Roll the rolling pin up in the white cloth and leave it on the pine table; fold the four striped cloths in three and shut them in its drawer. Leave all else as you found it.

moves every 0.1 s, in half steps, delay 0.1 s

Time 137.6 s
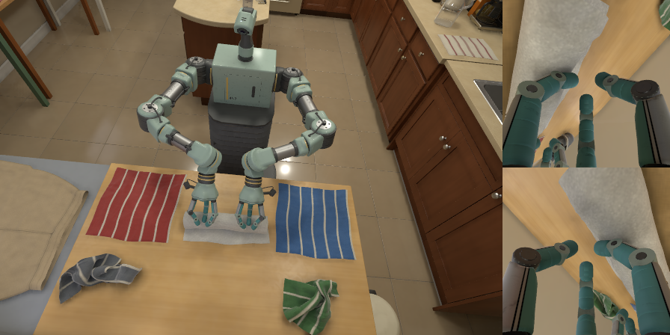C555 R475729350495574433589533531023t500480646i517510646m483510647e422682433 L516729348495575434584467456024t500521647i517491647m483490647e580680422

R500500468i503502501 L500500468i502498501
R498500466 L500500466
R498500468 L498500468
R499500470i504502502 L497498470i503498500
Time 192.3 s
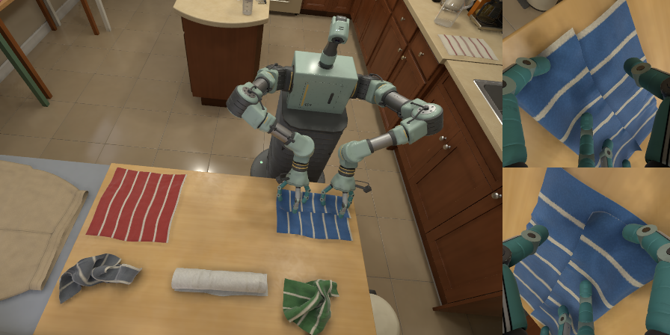C555 R561738379496585447506553585095t500444647i548526647m452527647e505659437 L606738376496585447494447416094t500556647i548474647m452473647e669656424

R502502516 L500502516
Li501495500
Ri500505499 Li502495499
R500502504i501505499m499503500
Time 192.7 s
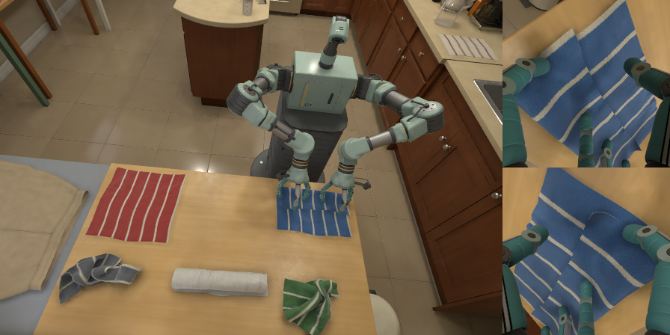C555 R562738381496585447506553585095t500444647i548527647m452528647e505658437 L606738378496585447494447416095t500556647i548473647m452472647e669655424

hold
Ri501505500 Li502495500
R499502506 L501502506
R499502510 L501502510m499497499
R500502516 L502502518i501495500
R501502524 L503502525
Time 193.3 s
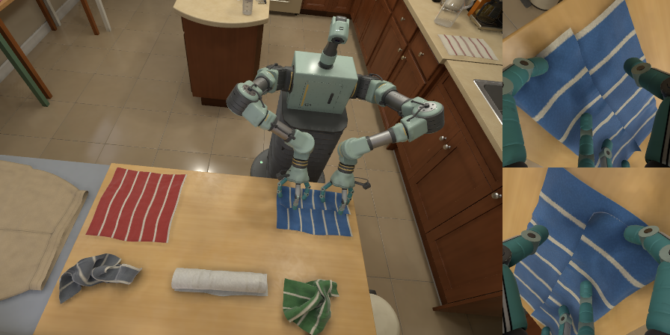C555 R562738382496585447506553585096t500444647i548528646m451528647e505658437 L606738379496585447494447415096t500556647i549472646m452472646e669655424

R501502530 L503500530
R502502534 L502500532m499498500
R502502534 L502500534
R502502534i501505501 L502502534m499498501
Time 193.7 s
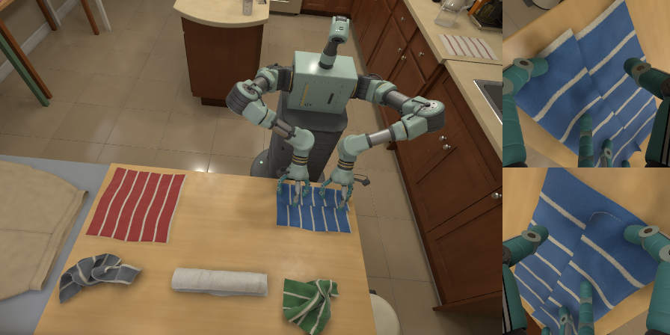C555 R562738386496585447506553585096t500444647i548528646m451528647e505658438 L607738383497585447494447415096t500556647i549472646m451471646e670655425

R502502534 L502502534
R502502534 L502502534
R502502534 L504502535
R500502534 L504502535
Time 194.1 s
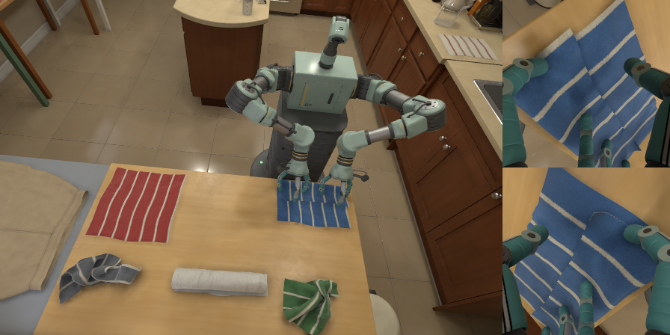C555 R563738391496585447506553584096t500444647i548528647m451528647e504657438 L607738388496585447494447415096t500556647i549472646m451472647e670654425

R500502534i501505500 L504502535
R502502534 L502502534
R502502532 L502502532i501495501
R501502528 L503502527m500498500
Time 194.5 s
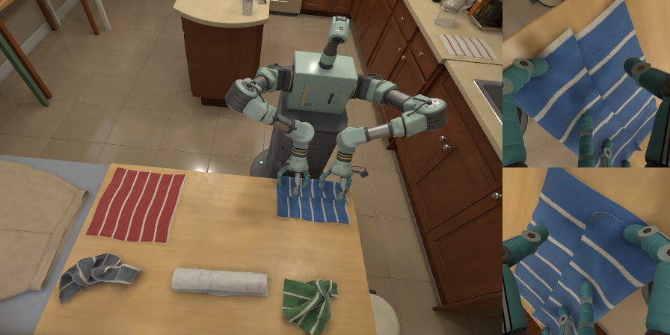C555 R563738396496585447506553585096t500444647i548528647m451528647e504656439 L607738393496585447494447415096t500556647i549472646m451472647e670653426

R502502520i501505499 L502502520e498498500
Li501495500e498498500
hold
hold
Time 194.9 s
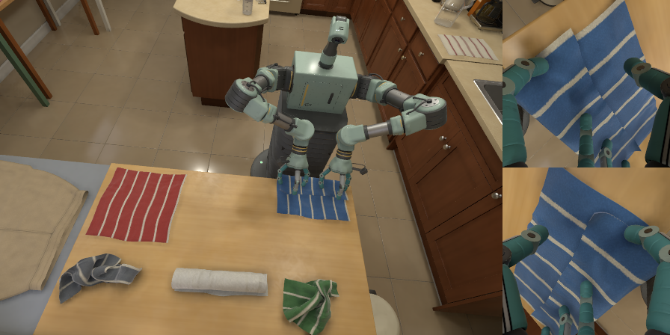C555 R563738398496585447506553585096t500444647i549528646m451528647e504656439 L608738395496585447494447415096t500556647i548472647m451472647e670652426

R500502504
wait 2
R500496504 L502496504
R500488504m499502501 L502488504m500499500
R500476504e499484508 L500476504
R500466504i501503501e499478512 L500468504i502496499
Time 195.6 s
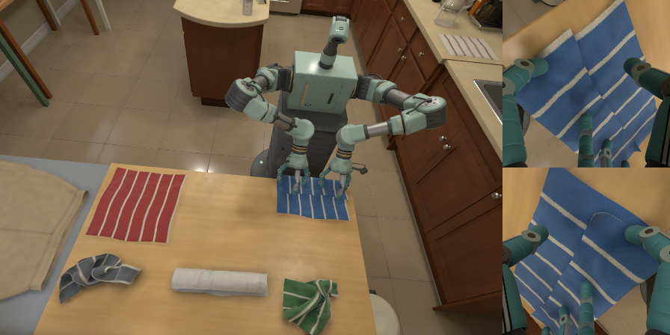C555 R563738399496585447506553585098t500444647i548531646m451530647e504655439 L608738395497585447494447415097t500556647i548470647m452471647e670651427

R502464504i500499501m501499500e499476512 L500464504i501501500m500501500
R501468506i500496500m501498499 L501468506i500504500
R503476510i499496500 L501476510i499504500
R502486518 L502486518
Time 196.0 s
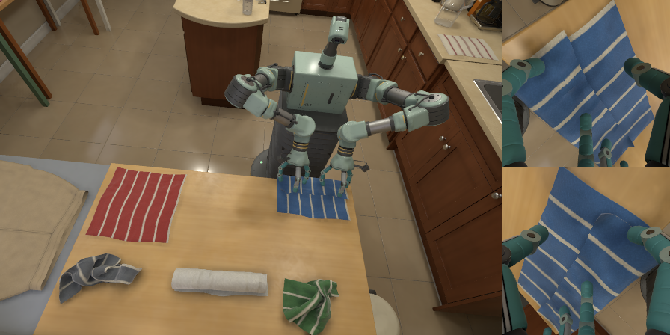C555 R563733399496585447506553585097t500444647i549530647m451529647e503651441 L608733396496585447494447415097t500556647i550470647m451472647e671648428

R504492539 L504492539
R504496557 L505496559
R506496573 L506496573
R505500577 L505498577e487486505
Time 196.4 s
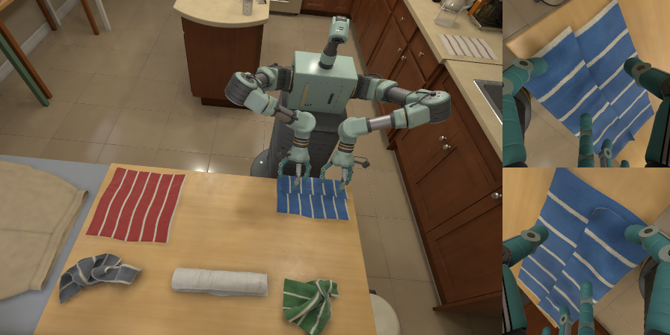C555 R563732405496585447506553585096t500444647i549529647m451528646e504650442 L608732401496585447494447415096t500556647i549471647m451472647e671646429

R507508567 L505508567e484494498
R504520553 L504520551e481504492
R504534535 L502536534
R502548520 L502548520
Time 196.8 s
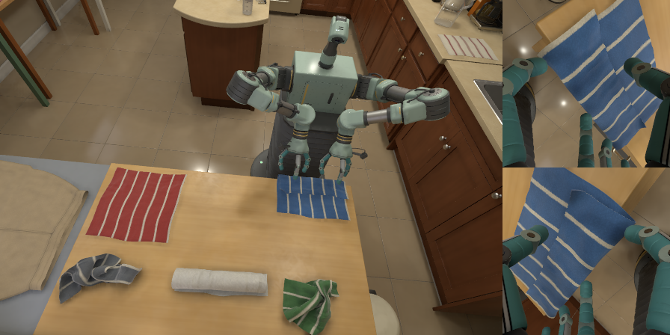C555 R564733415496585447506553584096t500444647i549529647m451528646e506650441 L609734411496585447494447416096t500556647i549471647m451472647e668646429

R501556508e517540474 L501556510
R500560502e515544474 L502560504
R500552500e513540477 L500552500
R500542496e506538481 L500542496
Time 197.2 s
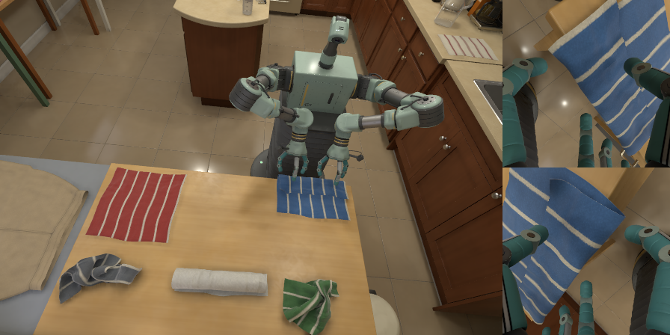C555 R564742416496585447506553585096t500444647i549529647m451528646e508656437 L609742413496585447494447415096t500556647i549471647m451472647e665653425

R499526490e501524490 L499526488
R498516484 L500516482
R497506473 L497508473
R498502468 L498502468
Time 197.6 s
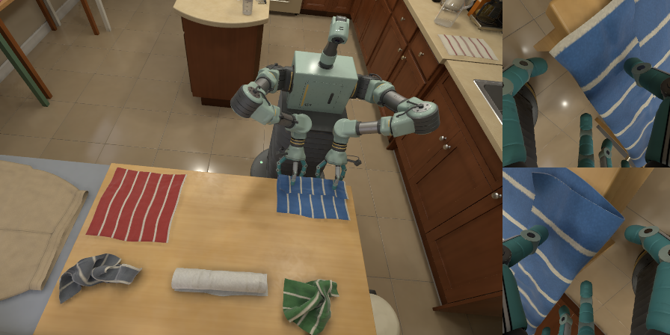C555 R564747414496585447506553585096t500444647i549529647m451528646e508659435 L609747410496585447494447415096t500556647i549471647m451472647e665656423

R498500466 L498500468
R497500470 L497498470
L498498480
hold
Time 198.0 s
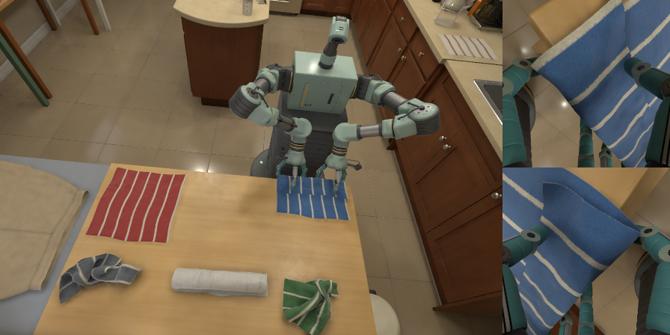C555 R564748409496585447506553585096t500444647i549529647m451528646e507660436 L608748405496585447494447415096t500556647i549471647m451472647e666657423

hold
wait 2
R500496502t500501500i497498500m503498500 L502496502t500499500i497502500m503502500
R502494502t500509500i488492500m513492500 L502494504t500491499i487508499m513507499
R502492504t500503500i496497500m504497500 L501492506t500496500i496503500m504503500
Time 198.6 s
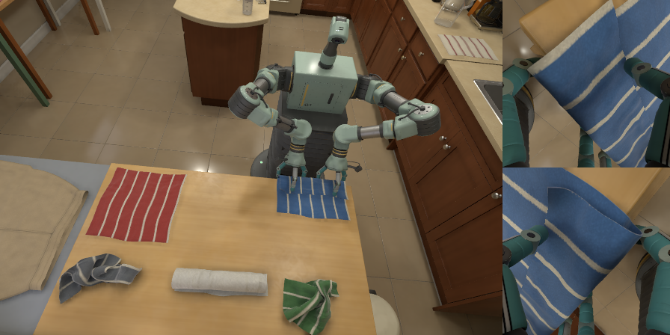C555 R563748408496585447506553585096t500444647i548528647m452528646e507660436 L608748404496585447494447415096t500556647i549472647m452472647e666657423

R502490504t500502500i496498500m504498500 L499490506i496503500m504502500
R501490506t500502500i497498500m503498500 L500490504t500499500i498501500m502501500
Rt500508499i490494498m510494498 L500492504t500493499i491505499m509505499
R499492506t500502500i498499500m502499500 L502492504t500484498i481511496m519511496
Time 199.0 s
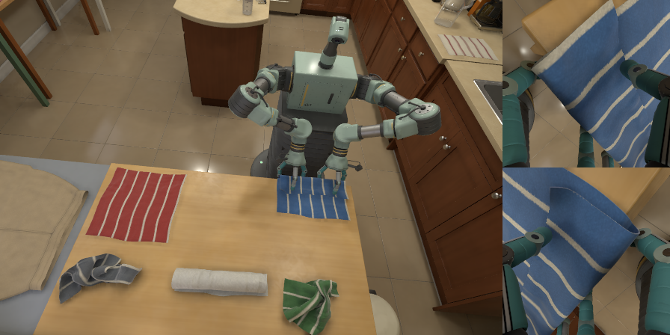C555 R564747408496585447506553585080t500450647i541523647m460523647e507659436 L608747405496585447494447415081t500550647i541476646m459476646e666656424

R500492504t500505500i498499500m502499500 L501492506t500482497i478513495m522513495
R500490504t500503500i496498500m503498500 L502490504t500478495i474516491m526516491
R502490504t500509499i489493498m511494498 L500490500t500503502i504500502m496500502e500492502
R502492504t500505500i498499500m502499500 L500490498i514496504m485496504e500492502
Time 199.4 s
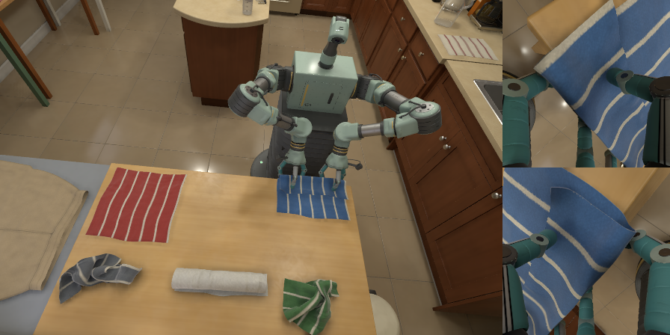C555 R563746409496585447506553585070t500455647i537521646m464521646e507659436 L608746406496585448494448415041t500531643i522484643m478484643e667656424

R502492504t500508499i492495499m508495499 L500490498t500509504i518495506e500492502
R502492504t500515497i483491495m517490495 L500492502t500502501i514498503m486497503e500496502
R501490506t500516496i480489493m520489493 L500492504t500496500i502502501m498501501e502496502
Rt500519494i477486490m523486490 L499492506t500494498i490506497m510506498
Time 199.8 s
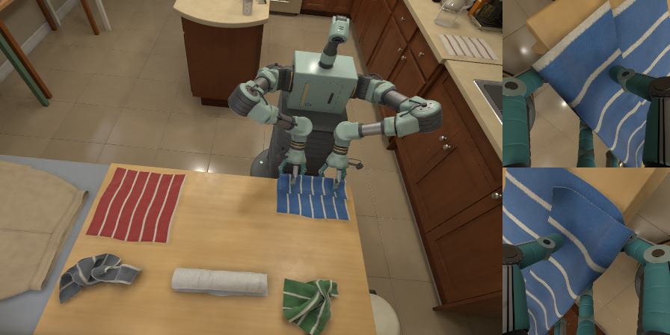C555 R564745409496585448506553585041t500469644i523515644m477515644e507658437 L608745406496585447494447415065t500538647i537479648m463480647e666654424

R500490502t500496503i509503504m491503504 L501492506t500486496i478512493m522512493
R500490500i516507507m484507507 L502492504t500480492i470517487m530516487
R500490500t500492504i520508508m480508508 L502492502t500480492i474516487m527515487
R500492502t500498501i509503503m490503503 L500490500t500486495i482512491m518512491
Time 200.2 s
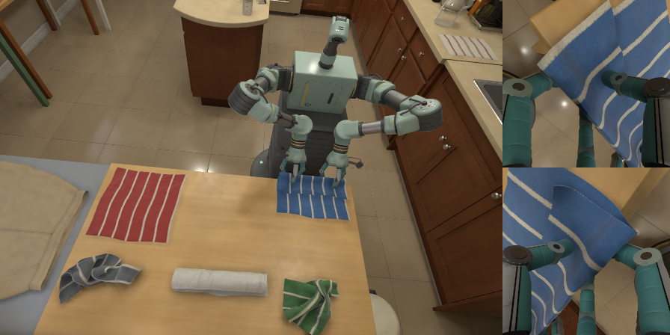C555 R564744410496585447506553585035t500472645i521513645m479513645e507657437 L608744407496585448494447415031t500524643i519487643m481487643e666653425

R500492504t500503500i497498500m502498500 L500490500t500495501i494505500m505505500
R501492506t500505499i489494497m510495497 L499490506t500503505i504497506m496497506
R501490506t500502500i495498499m505498499 L501490506t500502503i503497505m496497505
R501490506t500504501i496498500m505498500 L501490506t500500503i502498504m498499504
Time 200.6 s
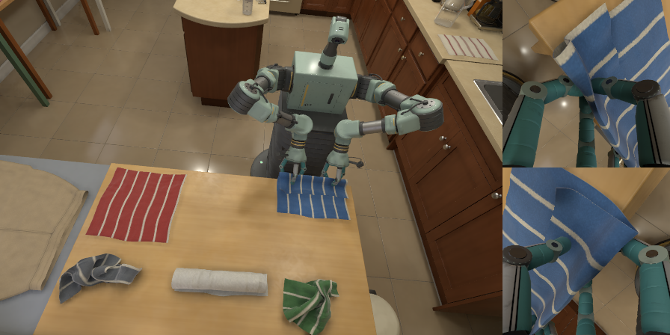C555 R564743410496585447506553585038t500473646i523513646m476514646e506656437 L608743407496585447494447415006t500514642i508496640m492495640e667652425

R501490506t500502500i496498499m503498499 L501492506t500497501
Rt500511496i485491493m514492494 L500492504t500499501i502499502m498499502
R501492506t500505500i496498500m504498500 L499492506t500502501i504498503m496497503
R502492504t500502501i499499502 L499492506t500504502i506496504m494496504
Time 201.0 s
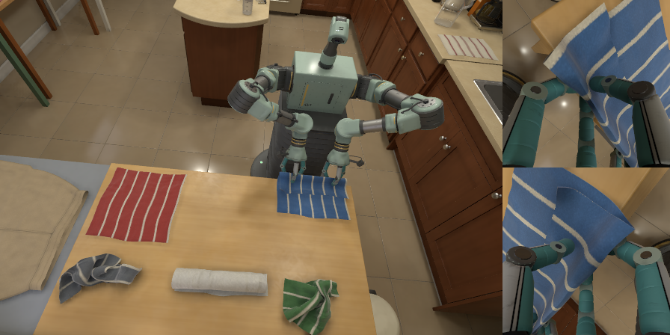C555 R564742411496585447506553585027t500477645i518510645m481511645e506656438 L609742407496585447494447415007t500513644i510494643m490495643e667652426

R501490506t500500502i502501503m498501503 L501492506t500502502i503498503m497498503
Rt500503501i498499501m502499501 L501492506t500497499i497502498m503502498
R499494506t500504500i496498500 Lt500490496i488507493m512507493
Rt500504500i496498500m504498500 Lt500501501i499501500m501501500
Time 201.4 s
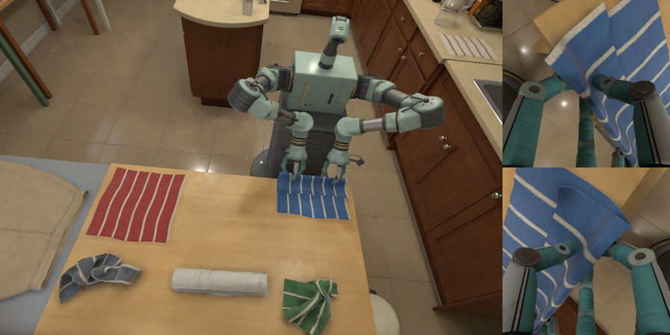C555 R564741411496585447506553585022t500481646i516509646m483510646e506655438 L609741408496585447494447415015t500515646i514492646m486492646e667651426

R500498504t500505500i496498500m504498500 L502498504t500495498i492505496m508505496
R502500504i496498500m504498500 L502500504t500487493i483510489m517510489
R501500506t500505500i496498500m504498500 L501500506t500479487i475514480m525514480
Rt500505500i496498500m504498500 Li478513482m522513482
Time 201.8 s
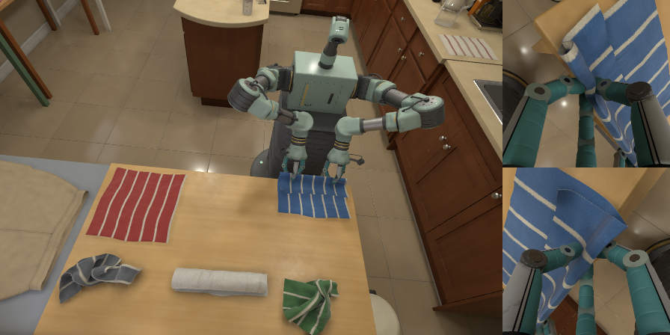C555 R564741411496585447506553585011t500487647i511507646m487508646e506655438 L609741408496585447494447415001t500511644i506496643m493496643e667651426

R499500506t500505500i496497500m504497500 L499500506
Rt500505500i496497500m504497500 Li480514483
Rt500506500i495497500m504497500
Rt500505499i494496499m505496499
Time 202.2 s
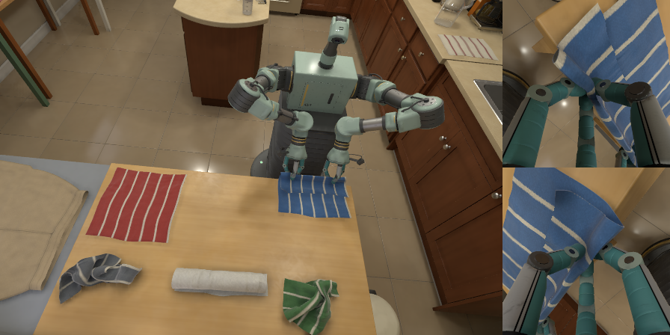C555 R564741412496585447506553585004t500490648i508505648m491506648e506655438 L609741409496585447494447415000t500510644i504495642m493496642e667651426

Rt500502499i493495499m506496499 L502498502
Rt500502498i496497498m507495498
Rt500513494i488492492m512492493
Rt500523488i477486482m522486483
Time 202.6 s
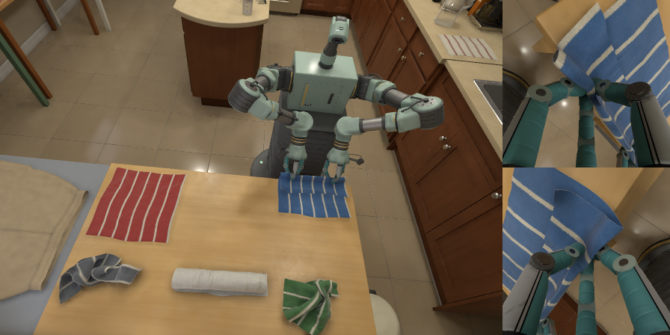C555 R564741412496585447506553585002t500489649i506505649m493505649e506655438 L609741409496585447494447415000t500510644i504495642m493496642e667651426

Rt500531481i468480471m530481472
Rt500531480i468479470m531480471
Rt500530480
hold
R502490500502500500500 L502492500502500500500
R502480496506500499500 L502482496504500500500
R503466490510500499500 L503468490510500499500
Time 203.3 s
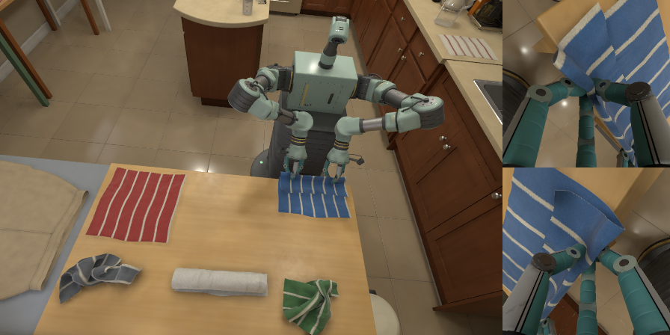C555 R564741412496585448506552585000t500492648i504505648m494507648e506655438 L609741409496585448494448415000t500510644i504495642m493496643e667651426

R502456484516500498500e483472522 L504456484516500500500
R502450478520500498500e485472523 L502452478522500498500
R501450472524502499500 L501452472526500499500
R500454464530500497500 L500456466530500497500
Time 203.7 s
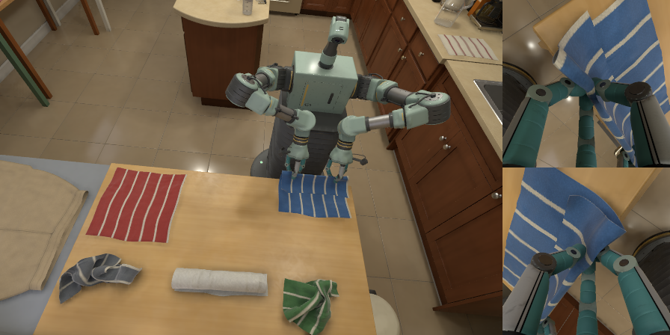C555 R564734409496590457506544590000t500492648i504505648m494507648e504650442 L609734406497590457494457410000t500510644i504495642m493496643e673648429

R497458455534500498500 L497458459534500498500
R496462449537500496500 L495462451536500498500
R496466443539500496500 L494466447538500498500
R496472443539500496500 L496474443538502498500
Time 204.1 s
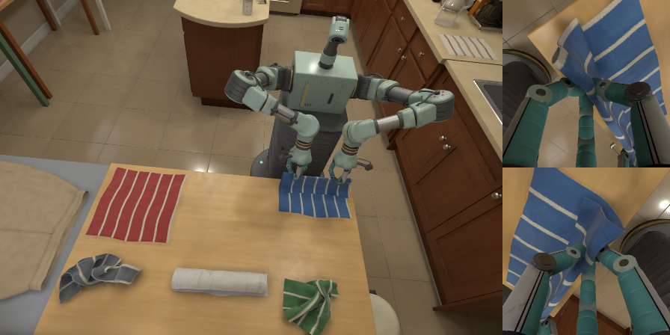C555 R564729403497596472507528596000t500492648i504505648m494507648e503649443 L609729400498596472494472404000t500510644i504495642m493496642e674647430

R497482441541500497500 L496482443539502496500
R497492441539500496500 L496492443539502496500
R495500439539500496500 L494502443539500496500
R495510439539500496500 L496510443538500498500
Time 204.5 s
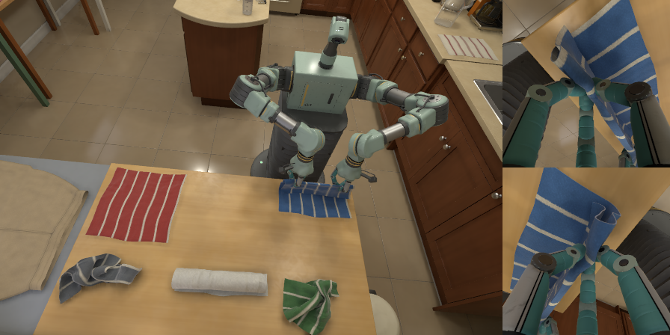C555 R563726394499600494508507599000t500492648i504505648m494506648e508651439 L608727391500600493493493400000t500510644i504495642m493496642e670650427

R495516441539498496500 L496516443538500498500
R496522445535498496500 L496520447536500498500
R495526451531500495500 L495524453530500497500
R497532457525500497500 L496530461524500499500
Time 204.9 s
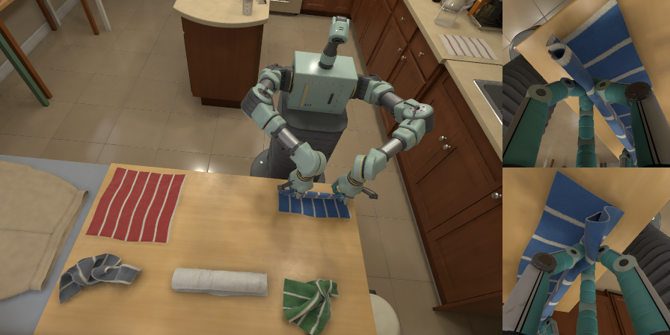C555 R563729385501599514507486599000t500492648i504505648m494506648e518657433 L608730383501599514493514401000t500510644i504495642m493496642e660656422

R496538465518500498500 L496536467518502498500
R499540474514500500500 L497538475514500500500
R500538482510500499500 L498534482510500499500
R501526490 L501524490
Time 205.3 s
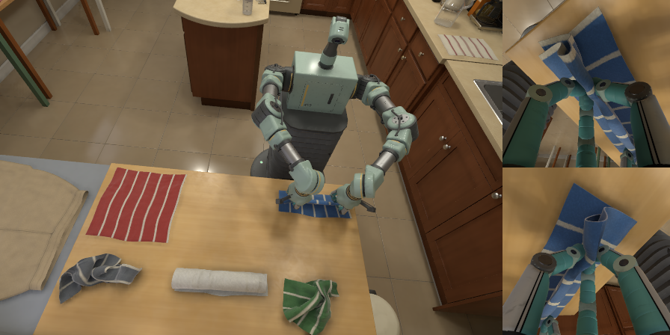C555 R562736379502597526507474596000t500492648i504505648m494506648e530668427 L607736377502597526493526404000t500510644i504495642m493496642e648667418

R500514498
L502504502
hold
hold
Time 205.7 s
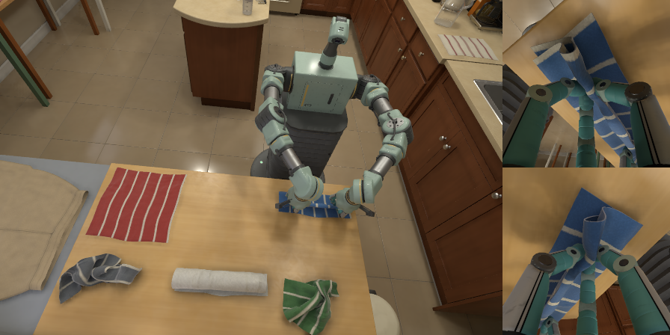C555 R562738378502596527507473596000t500492648i504505648m494506648e531670426 L607738376502596527493527404000t500510644i504495642m493496642e646668418

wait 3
R498498504 L502498504
R498498504502500500500 L502498504502500500500
hold
hold
